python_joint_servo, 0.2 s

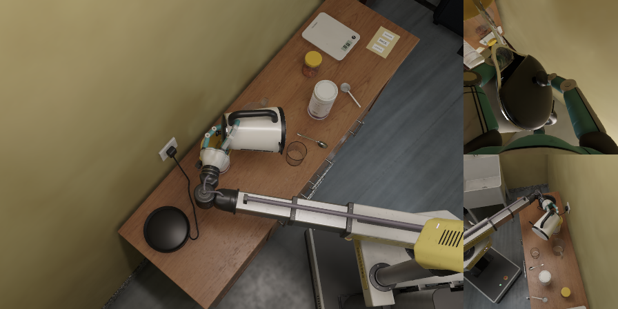R joints -74 149 152 -85 -91 68, 487 643 335, 95 -28 -9, 19 34 92, 92, tips 0 -71 145, 2 5 146, -77 38 144. Torso joints 677. Camera -104 641 1721, 34 -2 -94, -10 -99 -2
arm.servo_j([-1.295, 0.149, 0.152, -1.485, -1.585, 1.181])
arm.gripper.move(0.092)
arm.move_thumb(0.000, -0.071, 0.145)
arm.move_index(0.002, 0.005, 0.146)
arm.move_middle(-0.077, 0.038, 0.144)
torso.move(0.677)

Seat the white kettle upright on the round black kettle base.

arm.servo_j([-1.296, 0.149, 0.152, -1.498, -1.590, 1.131])
arm.gripper.move(0.076)
arm.move_thumb(0.000, -0.026, 0.142)
arm.move_index(-0.029, -0.017, 0.113)
arm.move_middle(-0.019, 0.011, 0.147)
